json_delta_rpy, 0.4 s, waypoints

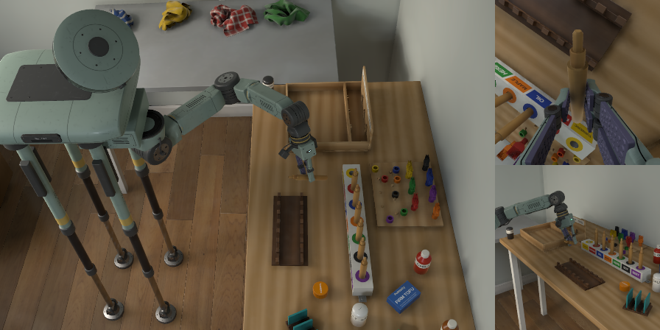R 768 -66 116, 18 -27 -95, -47 82 -32, 19. Base. Camera 718 -1300 1680, -8 63 -77, 100 4 -7

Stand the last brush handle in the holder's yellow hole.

{"arm": {"position": {"x": 44.5, "y": 19.9, "z": 14.1}, "rotation": {"roll": -13.4, "pitch": 14.8, "yaw": 13.4}, "grip": 0.08}, "base": {"forward": -0.1, "left": -0.2, "turn_left": 0.0}}
